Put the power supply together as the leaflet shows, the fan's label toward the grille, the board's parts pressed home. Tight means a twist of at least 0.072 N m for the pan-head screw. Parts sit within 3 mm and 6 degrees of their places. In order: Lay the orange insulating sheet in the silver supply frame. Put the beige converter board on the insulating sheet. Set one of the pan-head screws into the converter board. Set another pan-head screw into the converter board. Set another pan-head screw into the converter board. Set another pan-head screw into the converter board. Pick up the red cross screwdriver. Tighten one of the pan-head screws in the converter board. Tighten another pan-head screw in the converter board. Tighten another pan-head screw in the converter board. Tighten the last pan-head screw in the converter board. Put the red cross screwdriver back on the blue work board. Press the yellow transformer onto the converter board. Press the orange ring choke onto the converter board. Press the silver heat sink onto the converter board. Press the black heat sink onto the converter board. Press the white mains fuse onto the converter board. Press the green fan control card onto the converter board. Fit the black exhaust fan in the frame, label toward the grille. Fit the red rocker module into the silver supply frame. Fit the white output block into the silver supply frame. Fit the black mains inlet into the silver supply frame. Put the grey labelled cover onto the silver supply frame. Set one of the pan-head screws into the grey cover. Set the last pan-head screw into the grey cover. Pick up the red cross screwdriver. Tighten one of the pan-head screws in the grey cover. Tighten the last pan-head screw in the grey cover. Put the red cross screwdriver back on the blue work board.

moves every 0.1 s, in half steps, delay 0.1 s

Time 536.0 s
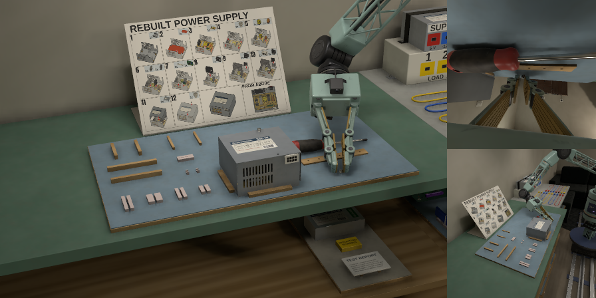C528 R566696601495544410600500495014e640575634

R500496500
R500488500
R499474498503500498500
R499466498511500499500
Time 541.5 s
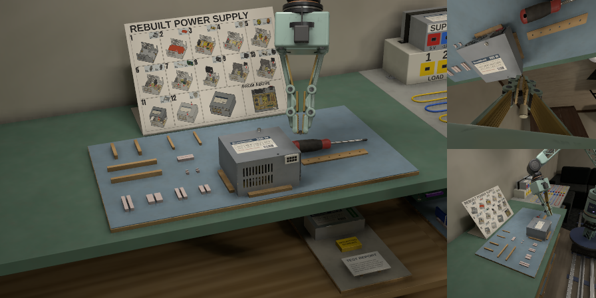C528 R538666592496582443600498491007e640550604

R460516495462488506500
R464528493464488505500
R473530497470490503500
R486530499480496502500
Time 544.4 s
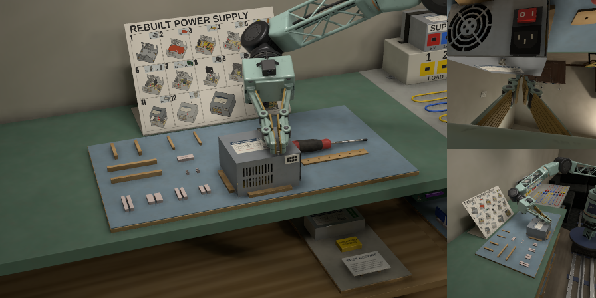C528 R528675586505532405600496504007e624603621

R500504500
hold
hold
R500502500
R500500500
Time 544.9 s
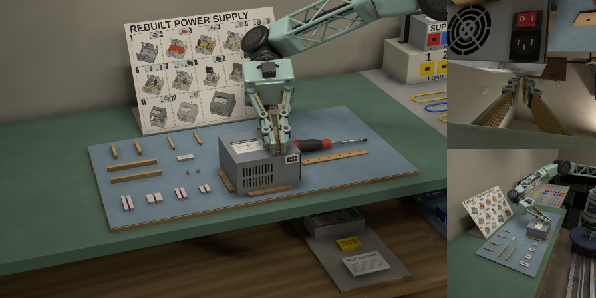C528 R528675586505531405600497504007e624603622

R500494500500500500500
R500490500
R500490500512500500500
R499492503523500501500
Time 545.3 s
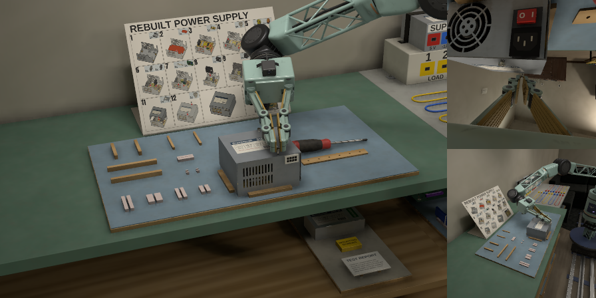C528 R528674586504533406600497503007e624600621

R501492502531498501500
R498498505535500501500
R500498504537500500500
R500496504537500500500
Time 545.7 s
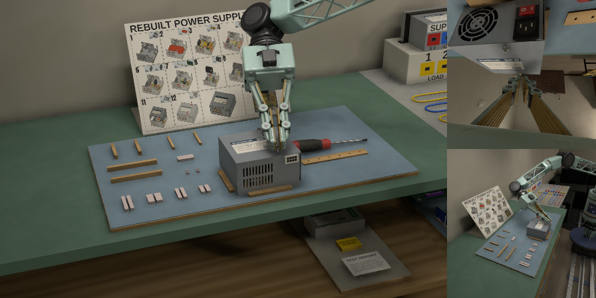C528 R529673587504554416600496503007e626585616

R498496504535498501500
R500494504533498502500
R500498504525500500500
R500498500516500500500
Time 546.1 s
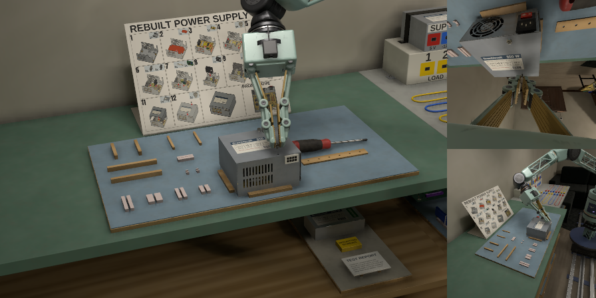C528 R529672588504570429600497502007e629573609

R498502501
hold
hold
hold
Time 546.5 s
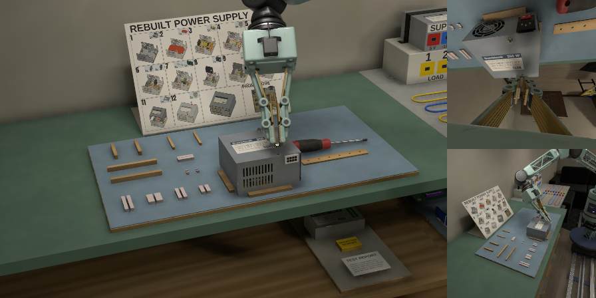C528 R528672588504573431600497502007e629571608

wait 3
R501502493488500500500
R501504486475500500500
R499508487479502500500
R501504486
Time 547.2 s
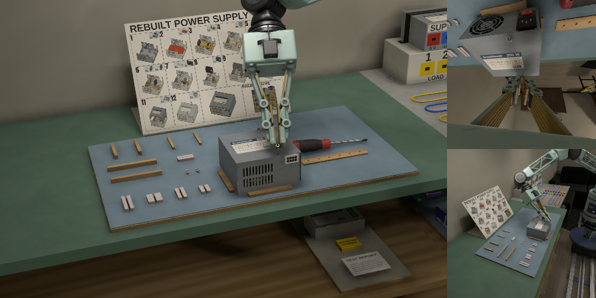C528 R528673587504566425600497503007e628576610

R501502486497500499500
R501506493
R500504496
R500502496
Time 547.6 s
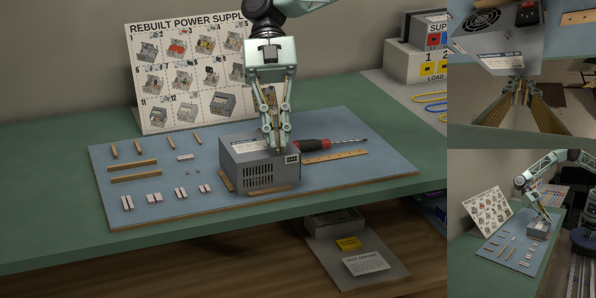C528 R529674584504564423600496502007e628576610

R499502498494500501500
R501502502488500500500
R501504506481500499500
R500502504477500499500
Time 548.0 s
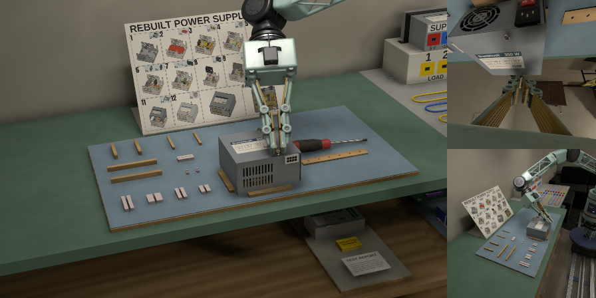C528 R529674584504560420600496503007e627581612

R499504507475500500500
R499504507475500500500
R499504507477500499500
R500506504478500498500
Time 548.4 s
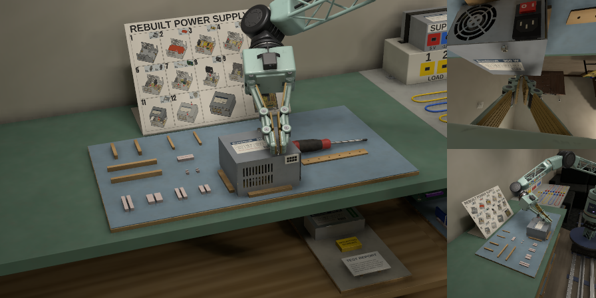C528 R528675586504546411600497503007e625593618

hold
R500502500493500499504
R500498500500500500500
hold
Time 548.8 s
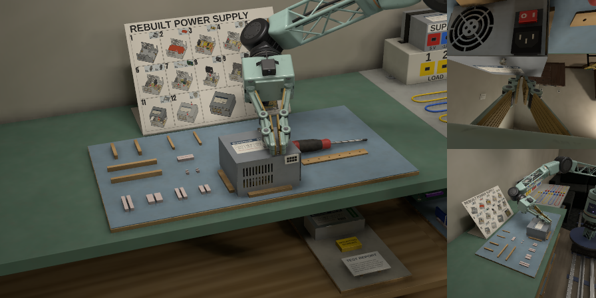C528 R528676586505538408600496504007e624598620

hold
hold
R500500500500500500510
R500500500500500500506
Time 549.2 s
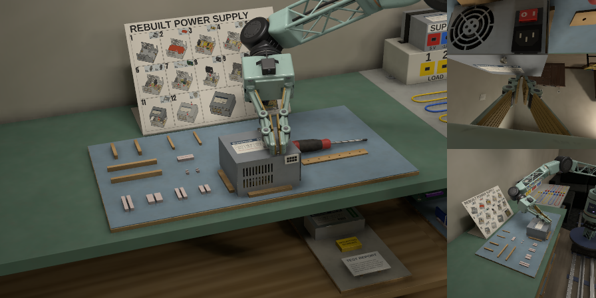C528 R528675586505539408600496504011e624597620

hold
hold
hold
hold
hold
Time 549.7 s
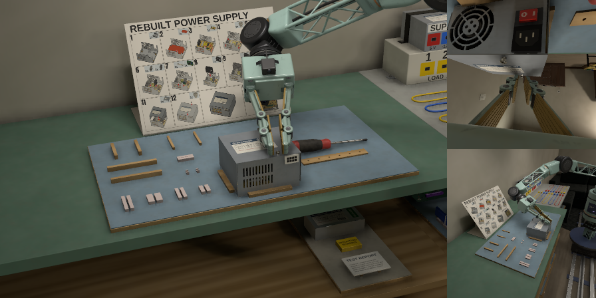C528 R528675586505539408600496504014e624597620

hold
hold
R500498504
R500494509
R500484512
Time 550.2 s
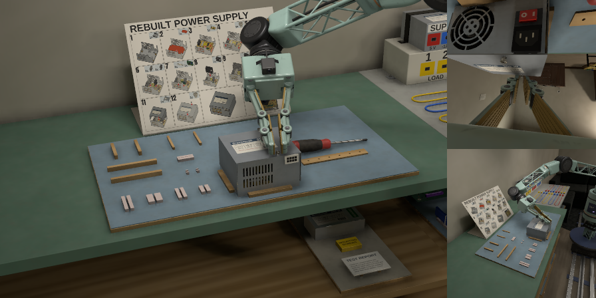C528 R528675587505539408600496504014e624598620

R499472510
R500460504
R501454502
R500468500
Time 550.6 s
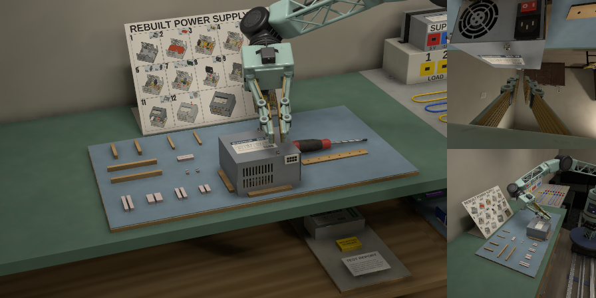C528 R528667588505539408600496504014e626593620

R500490500
hold
hold
B501500501
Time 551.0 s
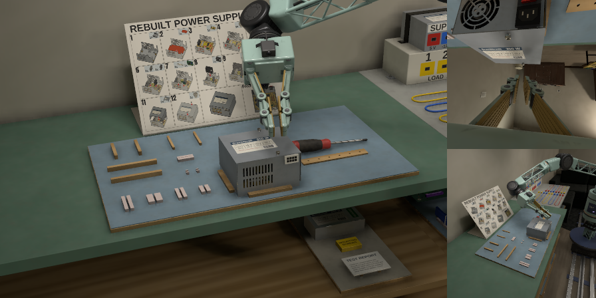C528 R528665588505539408600496504014e626593620

B508504508
B521512520
B535519533
B543521540
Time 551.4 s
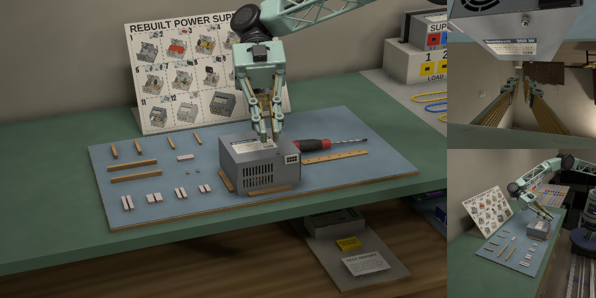C528 R518665572509538408600497508014e614592609

B542520539
B534515531
B520508519
R502498508498502501500
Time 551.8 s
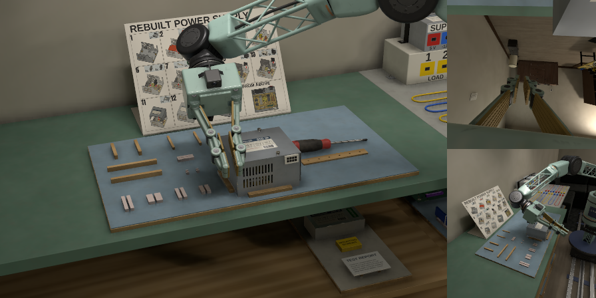C528 R501666543520539410598496520014e592594589

hold
hold
hold
R499500498
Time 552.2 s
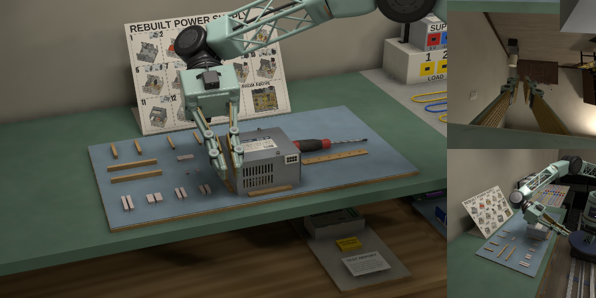C528 R502665543518538410598497519014e593593590

hold
hold
hold
R508506507505496504500
R521512516510488510508
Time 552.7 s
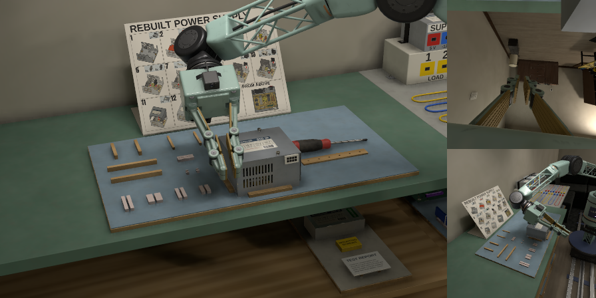C528 R502666544519540410598498520014e593592590

R538516531517478518500
R553520548524468526527
R562514561527460528500
R566506571529454527515
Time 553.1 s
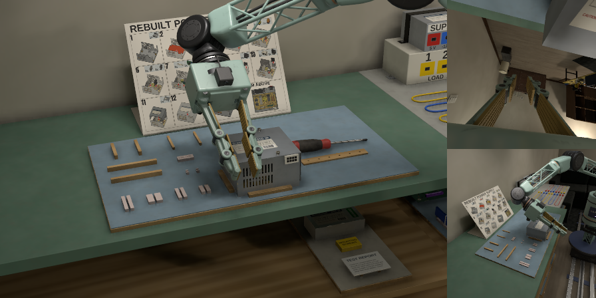C528 R513670553528555422591511540041e596583589

R564500581530448524500
R563496586529446523500
R560494590527444519500
R560492597525440516500
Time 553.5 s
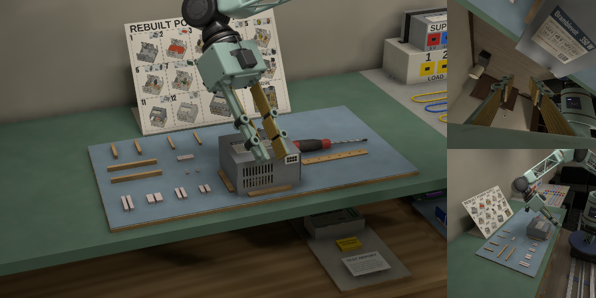C528 R527669572540574446568516572046e601570587

R554492603522440510500
R552492604520438507500
R549498606519438505500
R544504606518438504500
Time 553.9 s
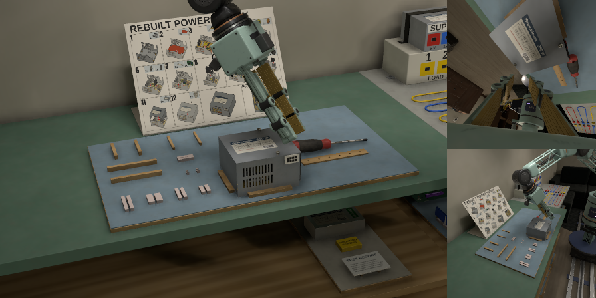C528 R538668594550583475530511595046e604563586

R536516608518438499500
R533532606516438496500
R526554594514444492500
R519566579512454493500
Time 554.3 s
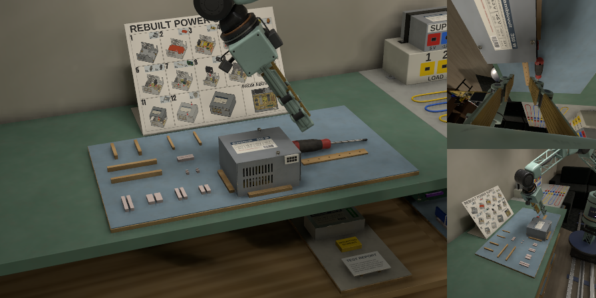C528 R545675617556583503488504599046e604562585

R509558552510468494500
R505538529508480498500
R501520511
R499508503503496501500
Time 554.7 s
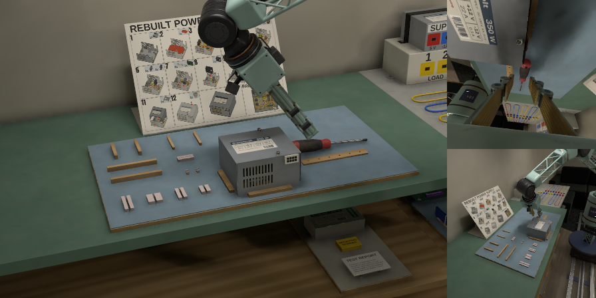C528 R547684624557581515473501596046e602566584

hold
hold
hold
hold
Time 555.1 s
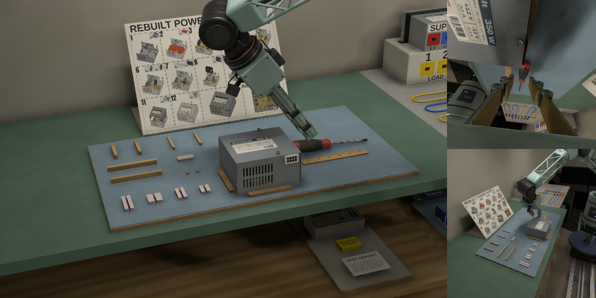C528 R547684624557581516472500596046e602566584

hold
R498508501
R497516502
R495530503
R493538504501502502500
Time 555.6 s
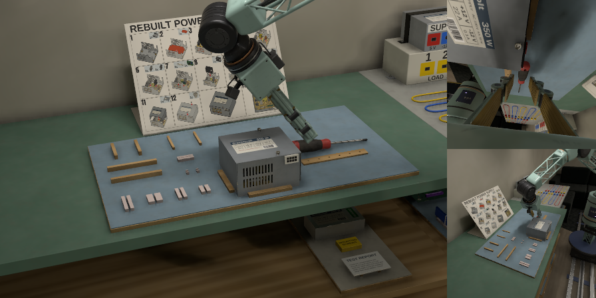C528 R546687625557581516472500596046e601568584

R493540504
R497532502
R498522501500500500500
R500512500
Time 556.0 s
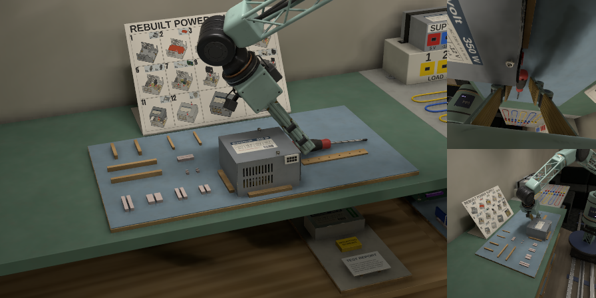C528 R545695625557581516473500596046e599573585

R500504500
R500502500501500502481
hold
hold
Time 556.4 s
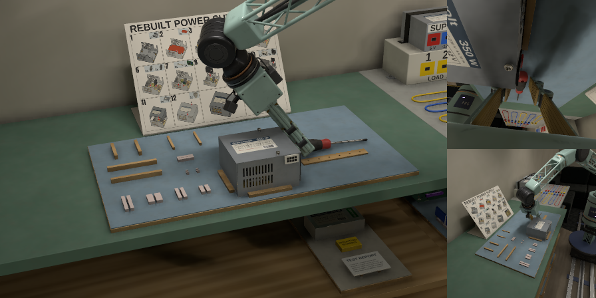C528 R545695625556581516473500596044e599573585

hold
hold
hold
R500502500499500498493
hold
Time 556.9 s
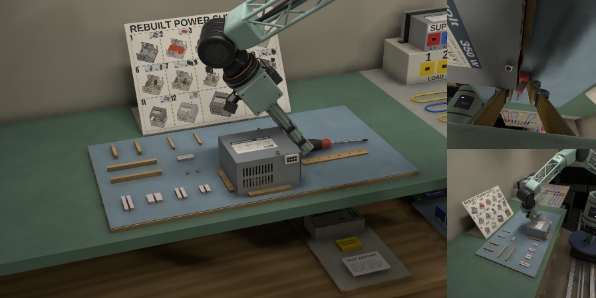C528 R545695625556581516473500596032e599573585

hold
hold
R501496502
R500486500501500502500
R497464499499500510500
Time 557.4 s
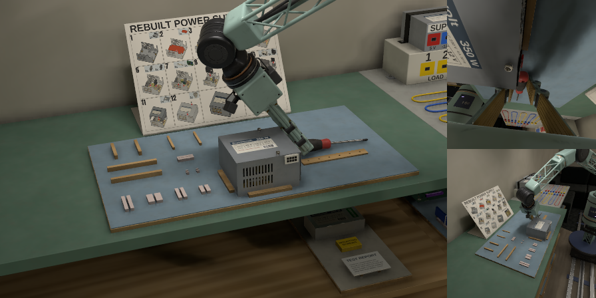C528 R545695625556581516473500596032e600572585

R496444498496500521500
R496432500492500530500
R497430499489500534500
R498432501489502536500
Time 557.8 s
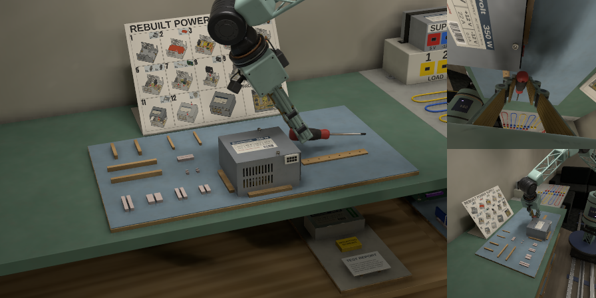C528 R544683625542590513472499596032e612550585

R500434500489502536500
R505434502489500536500
R511436503488500539500
R515438503487500542500
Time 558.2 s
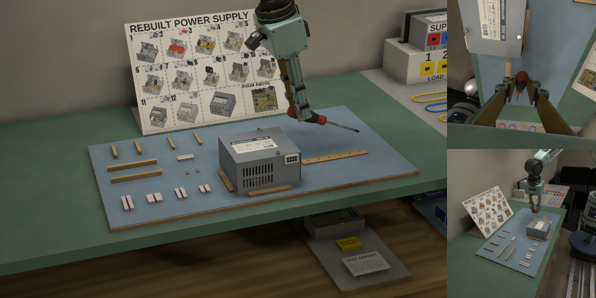C528 R545669625516598506473499596032e632526587

R519440505486500545500
R525448507485500546500
R529458507485500543500
R527472508487500537500
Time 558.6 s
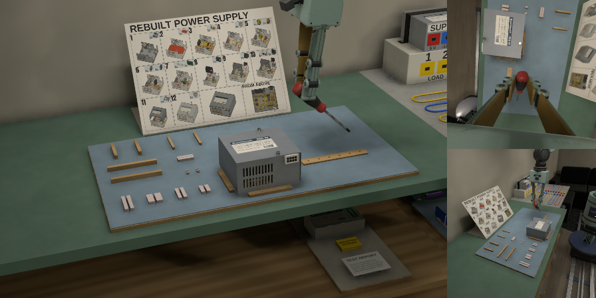C528 R549657626482598497473499596032e656507589

R527480508489500534500
R526488508489498529500
R525492507492498526500
R520498507492500523500
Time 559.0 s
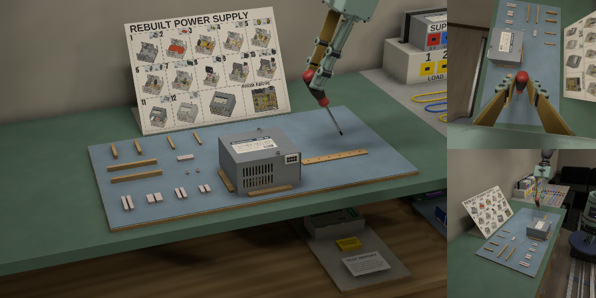C528 R555653628458590490473499596032e669500592

R518500504493500520500
R521502504493500520500
R521504504492498523500
R523504508492498523500
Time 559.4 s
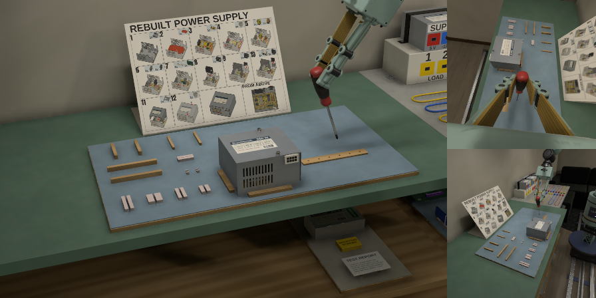C528 R560653629444581486474499597032e674498596

R523506508492500523500
R521508504493500520500
R516506505495500516500
R508504502497498511500
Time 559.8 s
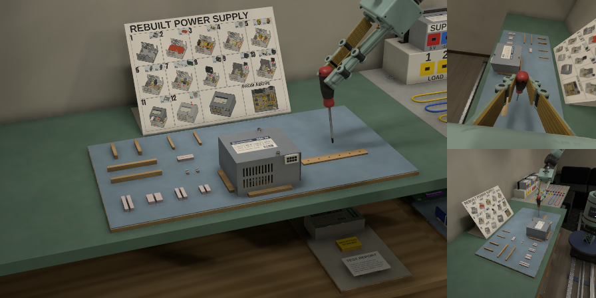C528 R565655630431570482474499597032e677500603

R503500501
hold
hold
R500500500
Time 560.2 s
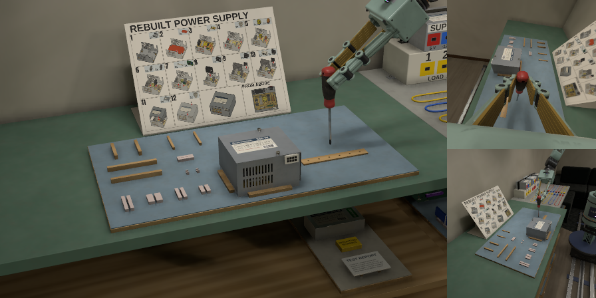C528 R565655631429568481473499596032e677500604

hold
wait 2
R507502501500502504500
R514506501498502508500
R519510501498502513500
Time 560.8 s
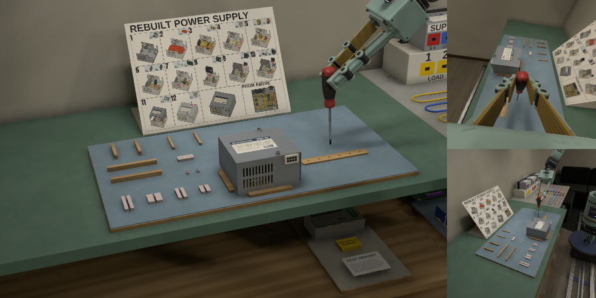C528 R566655631427566482474499597032e677501605

R518512504498502513500
R511508503
R505506502
R500504500
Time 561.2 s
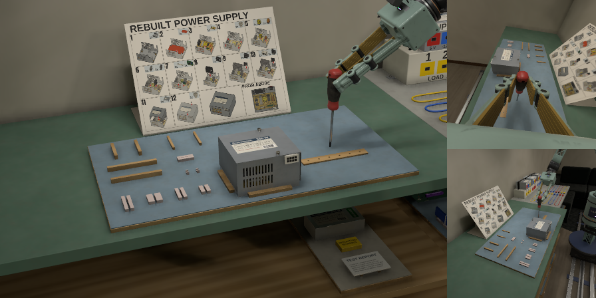C528 R569657631422560482476498597032e677502609

hold
hold
hold
R500502500502500495500
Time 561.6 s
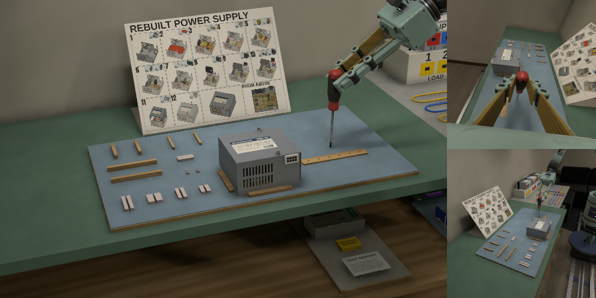C528 R569657631423561482476498597032e676502609

R499504498501500490500
R497504499504500482500
R496506498507500475500
R496508498509502472500
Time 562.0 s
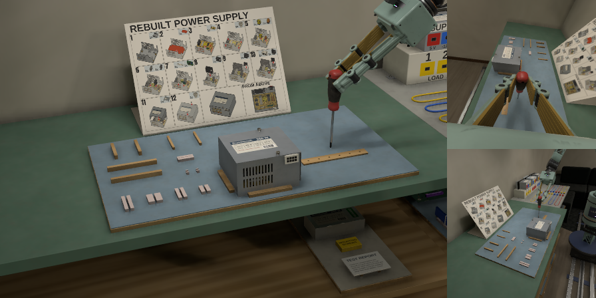C528 R569657631430569481474500597032e677500604

R495510498510502473500
R492510498508504474500
R486508496508506474500
R484508493506506474500
